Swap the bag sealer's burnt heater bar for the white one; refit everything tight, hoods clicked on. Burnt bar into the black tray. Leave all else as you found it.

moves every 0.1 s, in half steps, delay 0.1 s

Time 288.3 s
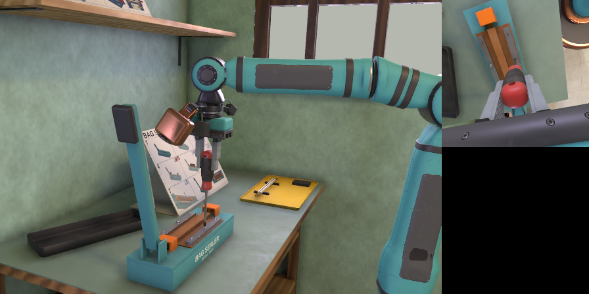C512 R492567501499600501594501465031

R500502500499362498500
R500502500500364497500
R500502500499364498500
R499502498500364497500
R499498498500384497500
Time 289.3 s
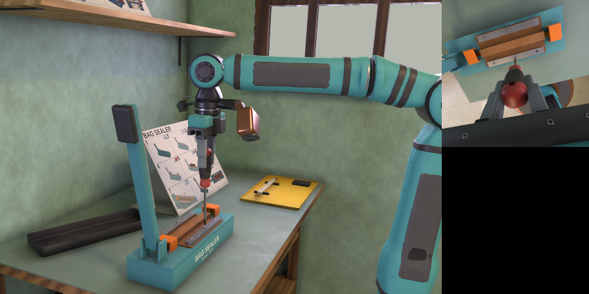C512 R491565502500600500550500587031

R504498499500632503500
R506498498500632503500
R506498498500634503500
R506498498498634501500
R503496498500634503500
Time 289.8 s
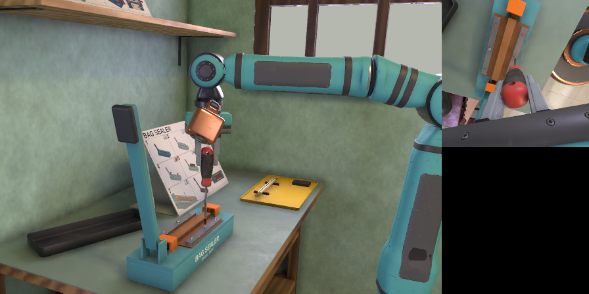C512 R492565501500600501600500506031

R503496498501632502500
R502496496501632502500
R502498496500634500500
R502498496501634502500
R502498496501634502500
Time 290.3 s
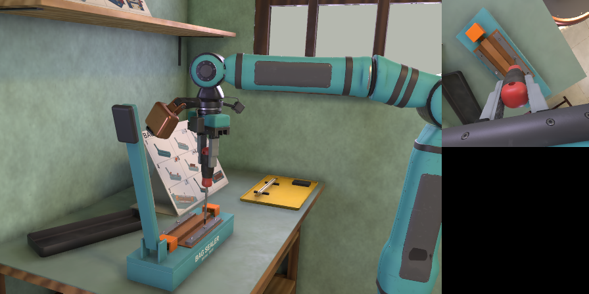C512 R492565501500600500557500418031

R502498496501632502500
R500498497501634502500
R499498498500634500500
R499496498500634500500
R500496500500632500500
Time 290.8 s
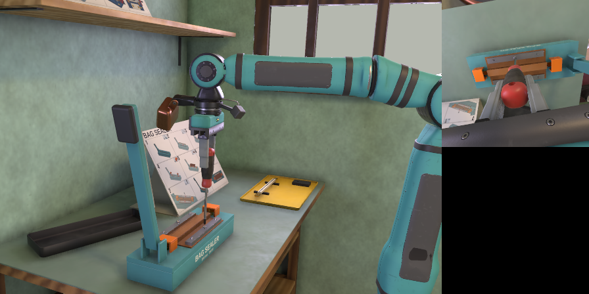C512 R492565500500600500468500405031

R500496500501632502500
R500498500500634500500
R500498500500634500500
R500498500500634500500
R500500500500620500500
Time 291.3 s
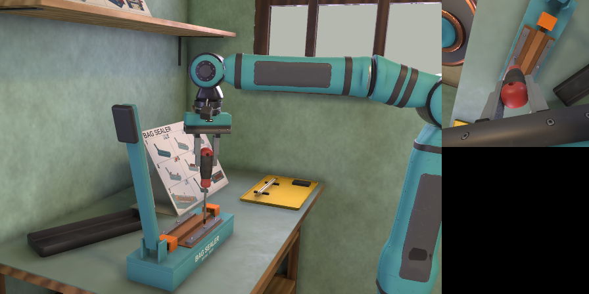C512 R491565500500600500401500488031

R500510500500578500500
R503518500499522498500
R503516500499452498500
R504506499500402500500
R505502497500374500500
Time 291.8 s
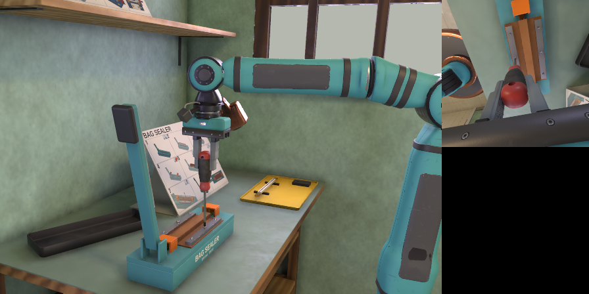C512 R491567501500600500405500533031

R505502497502366499500
R506502498502364499500
R504502499500362500500
R506502501500362500500
R506502501500362500500
